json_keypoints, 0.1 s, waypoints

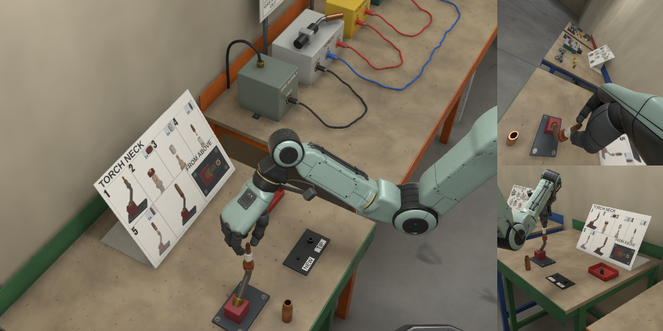R 554 297 234, 1 0 -100, 38 92 0, 8, tips 19 37 148, 21 75 150, 8 52 89, -14 49 80. Camera 101 1042 1434, 35 -59 -73, -87 -50 -2
{"arm": {"points": [552.9, 297.6, 353.9, 548.8, 284.5, 233.9, 559.4, 310.1, 233.9], "thumb": [19.4, 36.7, 148.3], "index": [21.1, 75.3, 150.0], "middle": [8.1, 51.8, 88.6], "ring": [-13.6, 48.6, 79.6]}}

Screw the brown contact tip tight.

{"arm": {"points": [554.7, 296.7, 354.4, 554.3, 285.9, 234.4, 554.6, 308.1, 234.4], "thumb": [19.4, 40.1, 148.3], "index": [21.1, 71.9, 149.9], "middle": [8.1, 52.3, 89.6], "ring": [-13.6, 48.7, 79.7]}}
